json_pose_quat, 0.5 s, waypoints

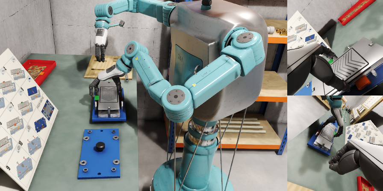R 418 -283 131, 0 1 -100, 56 83 0, 0, tips 14 39 123, 21 48 125, 4 50 125. L 471 -67 70, 2 -6 -100, -94 34 -4, 83, tips 16 6 124, 23 -84 126, 6 -100 125. Base. Camera 799 901 635, -40 -78 -49, -90 43 5
{"right": {"position": [0.418, -0.283, 0.131], "rotation": [0.001, -0.296, -0.955, -0.003], "gripper": 0.000, "thumb": [0.014, 0.039, 0.123], "index": [0.021, 0.048, 0.125], "middle": [0.004, 0.050, 0.125]}, "left": {"position": [0.471, -0.067, 0.070], "rotation": [0.010, 0.575, -0.818, 0.029], "gripper": 0.083, "thumb": [0.016, 0.006, 0.124], "index": [0.023, -0.084, 0.126], "middle": [0.006, -0.100, 0.125]}, "base": [0.000, 0.000, 0.000]}

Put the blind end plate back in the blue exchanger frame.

{"right": {"thumb": [0.014, 0.042, 0.122], "index": [0.022, 0.049, 0.125]}, "left": {"position": [0.471, -0.067, 0.055], "rotation": [0.011, 0.576, -0.817, 0.028], "gripper": 0.068, "thumb": [0.015, -0.010, 0.126], "index": [0.023, -0.077, 0.125], "middle": [0.006, -0.092, 0.125]}}
